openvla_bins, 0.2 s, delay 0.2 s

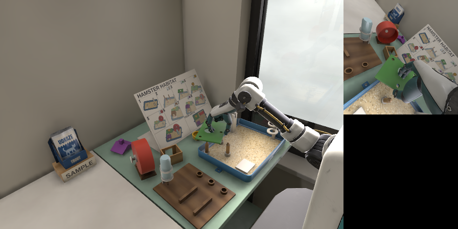R 195 67 942, 7 86 50, -92 -14 37, 38, tips 16 19 124, 24 72 125, 7 72 125, -10 43 56, -22 42 51. Base. Camera 689, -7 -86 -50

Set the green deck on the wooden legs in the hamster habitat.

141 131 134 129 146 139 61 128 128 128 128 128 128 128 128 128 128 128 128 128 128 128 128 128 128
